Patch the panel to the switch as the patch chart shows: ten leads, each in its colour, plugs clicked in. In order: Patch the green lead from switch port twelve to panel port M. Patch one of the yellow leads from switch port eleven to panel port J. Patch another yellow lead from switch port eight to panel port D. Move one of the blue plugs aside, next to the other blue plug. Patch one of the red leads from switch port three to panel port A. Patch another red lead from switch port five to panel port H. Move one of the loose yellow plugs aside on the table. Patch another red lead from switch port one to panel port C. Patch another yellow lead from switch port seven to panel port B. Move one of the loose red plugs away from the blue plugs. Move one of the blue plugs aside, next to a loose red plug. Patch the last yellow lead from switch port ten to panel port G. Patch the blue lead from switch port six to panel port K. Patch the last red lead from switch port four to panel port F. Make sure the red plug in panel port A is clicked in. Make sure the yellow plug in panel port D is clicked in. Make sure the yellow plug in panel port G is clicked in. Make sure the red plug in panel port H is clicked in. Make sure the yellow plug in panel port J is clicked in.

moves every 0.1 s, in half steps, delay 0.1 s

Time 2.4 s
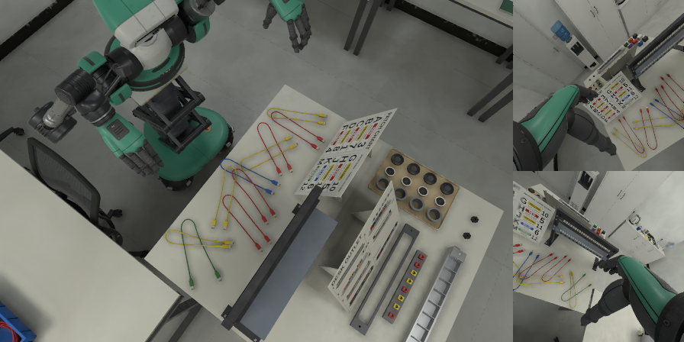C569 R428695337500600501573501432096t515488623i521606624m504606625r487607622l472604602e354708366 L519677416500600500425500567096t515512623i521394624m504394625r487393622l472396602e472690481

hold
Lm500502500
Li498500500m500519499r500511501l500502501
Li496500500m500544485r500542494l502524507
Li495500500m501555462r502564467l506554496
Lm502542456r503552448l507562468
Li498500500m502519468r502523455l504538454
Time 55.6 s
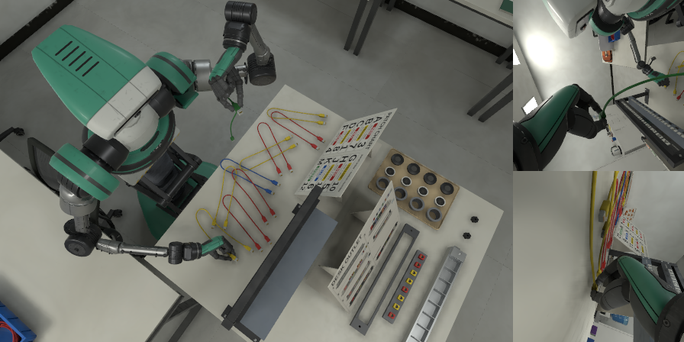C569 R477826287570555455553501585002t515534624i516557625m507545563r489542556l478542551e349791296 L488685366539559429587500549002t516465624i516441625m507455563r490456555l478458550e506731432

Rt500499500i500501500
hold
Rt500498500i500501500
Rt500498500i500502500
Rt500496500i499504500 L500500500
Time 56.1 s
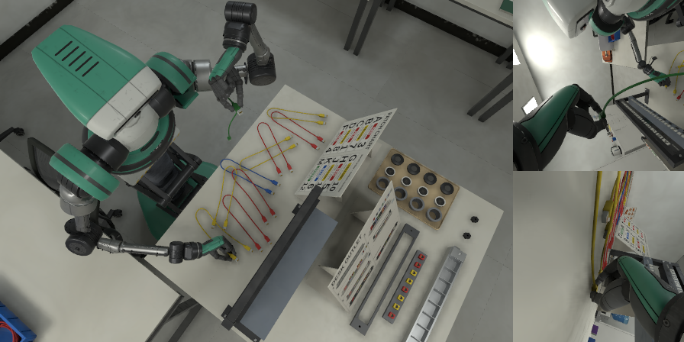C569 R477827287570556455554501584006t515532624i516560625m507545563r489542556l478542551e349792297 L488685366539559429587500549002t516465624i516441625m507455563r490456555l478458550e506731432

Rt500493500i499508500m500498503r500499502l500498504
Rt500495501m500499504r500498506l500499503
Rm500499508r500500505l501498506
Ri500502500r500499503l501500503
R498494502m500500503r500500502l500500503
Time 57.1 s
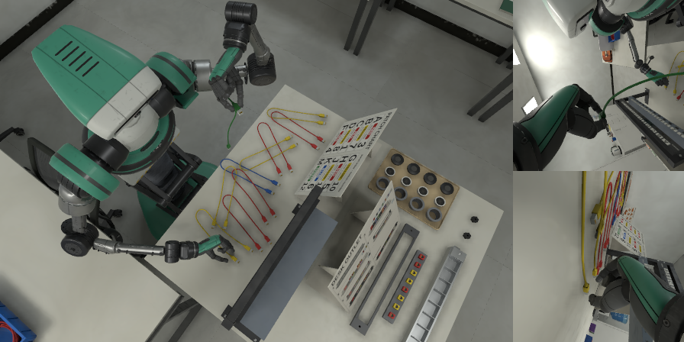C569 R474821287570556455554501584016t514525625i515569626m507543572r490541564l478540558e346790296 L488685366539559429587500549002t516465624i516441625m507455563r490456555l478458550e506731432

R455454452502504502500m500500502
R446448436503504505500r500499501l500499501e451448464
R442446432503504505500
R447450439502504502500
R459462453500504502500
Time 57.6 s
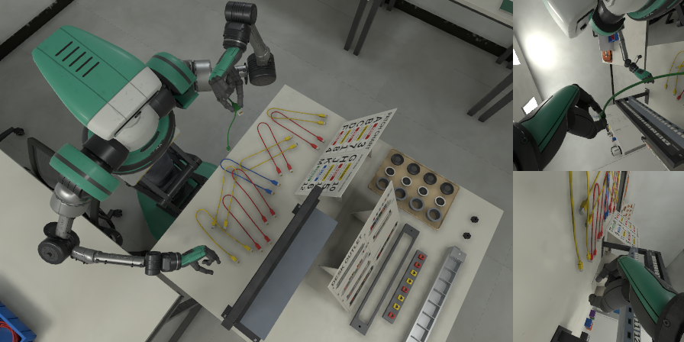C569 R461808274567558454556500583015t514525625i515569626m507543574r490540566l478539560e336779289 L488685365539559429587500549002t516465624i516441625m507455563r490456555l478458550e506731432

R473476467
R486486484
R495494493
hold
hold
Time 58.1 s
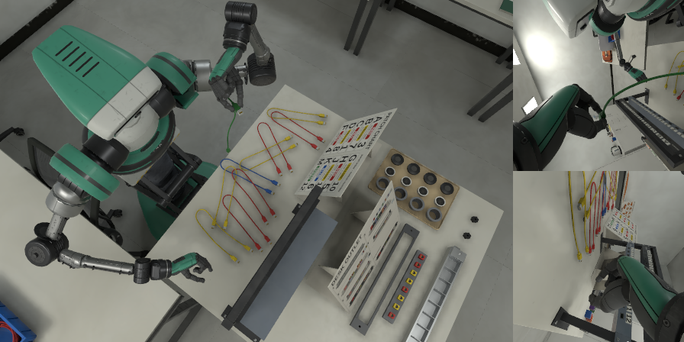C569 R456804268566558453558501582015t514525625i515569626m507543574r490540566l478539560e330773286 L488685366539559429587500549002t516465624i516441625m507455563r490456555l478458550e506731432

hold
hold
B500500499
B499504492
B497509480
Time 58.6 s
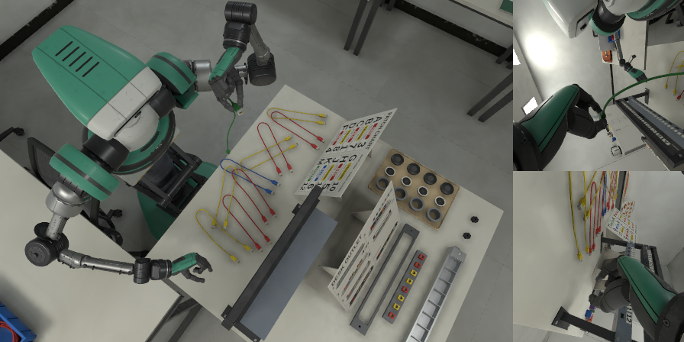C569 R456804268566558453558501582015t514525625i515569626m507543574r490540566l478539560e330773286 L488685365539559429587500548002t516465624i516441625m507455563r490456555l478458550e506731432

B495516466
L501500506498500500500 B494521455
B492527444
Lt500488496i502514495 B491532434
B490536425
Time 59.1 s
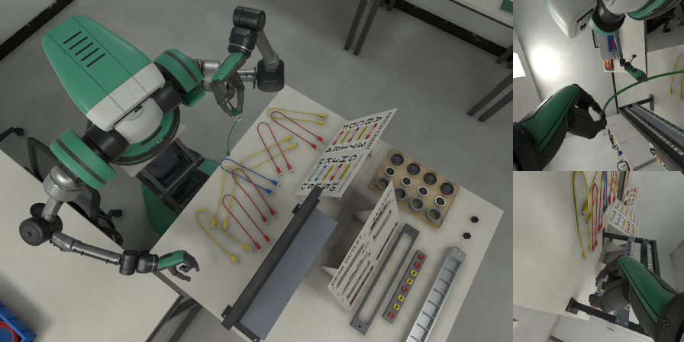C569 R442804270559559444569501572015t514525625i515569626m507543574r490540566l478539560e322773303 L487685361529559424594500535002t516465624i516441625m507455563r490456555l478458550e513732426

B490538420
B490539417
B490541416
B490540416
B490538420
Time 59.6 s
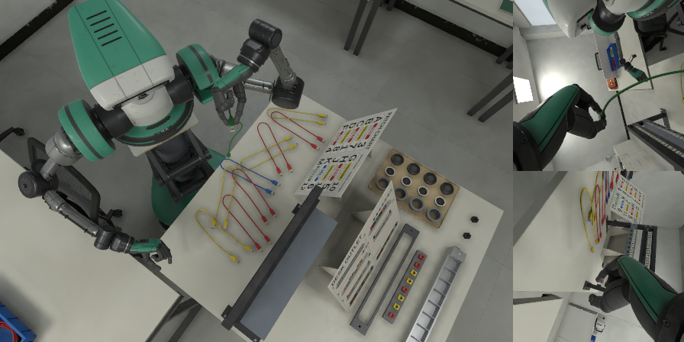C569 R416804278541558430586501551015t514525625i515569626m507543574r490540566l478539560e310773342 L485685353507559419600500508002t515465624i516442625m507455563r490456555l478458550e528732409

B491535426
B491532434
B492527443
B493522454
L498498500 B495516466
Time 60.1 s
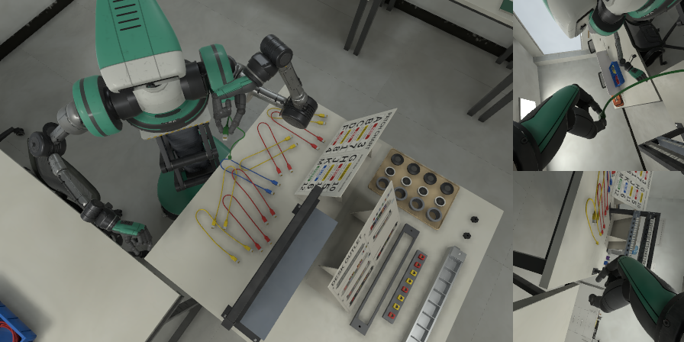C569 R397804291523558422596501529015t514525625i515569626m507543574r490540566l478539560e309773380 L482685348488558420599500485002t515465624i516442625m507455563r490456555l478458550e536732391

B497509480
hold
hold
hold
hold
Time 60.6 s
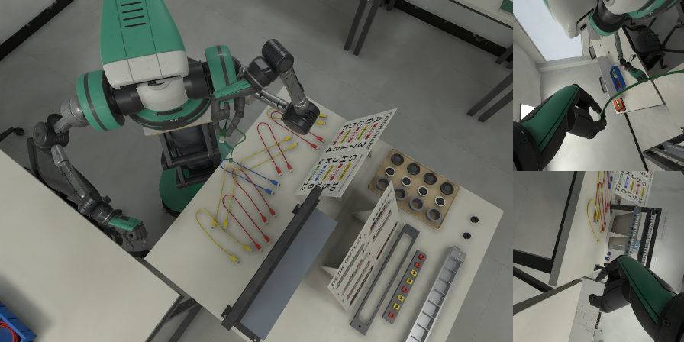C569 R393804294519558421597501524015t514525625i515569626m507543574r490540566l478539560e310773389 L480685346484559421598500480002t515465624i516442625m507455563r490456555l478458550e538732386

hold
hold
hold
hold
hold
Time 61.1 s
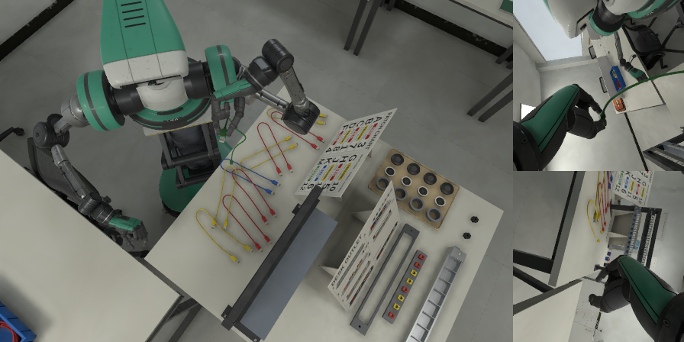C569 R393804294519558421597501524015t514525625i515569626m507543574r490540566l478539560e310773389 L481685347484559421598500480002t515465624i516442625m507455563r490456555l478458550e538732386

hold
hold
hold
hold
hold
